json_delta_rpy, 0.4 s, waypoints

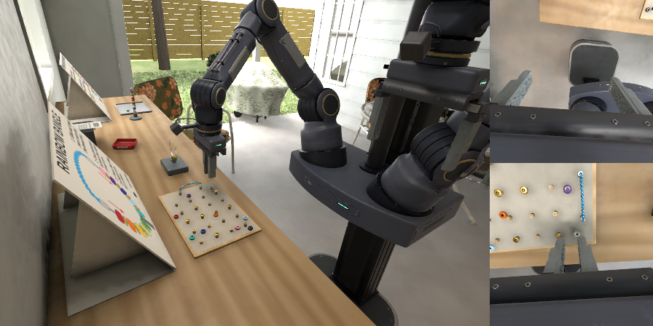R 477 -188 74, 0 0 -100, 0 -100 0, 18. L 341 243 305, 0 0 -100, 0 -100 0, 110. Base. Camera 765 431 466, -49 -74 -47, -85 53 5

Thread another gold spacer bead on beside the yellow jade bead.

{"right": {"position": {"x": -7.1, "y": 24.1, "z": -29.1}, "rotation": {"roll": 0.2, "pitch": -0.1, "yaw": 0.0}}, "left": {"position": {"x": 0.0, "y": 0.2, "z": 0.1}, "rotation": {"roll": 0.0, "pitch": -0.1, "yaw": 0.0}}, "base": {"forward": -0.1, "left": -0.1, "turn_left": 0.0}}
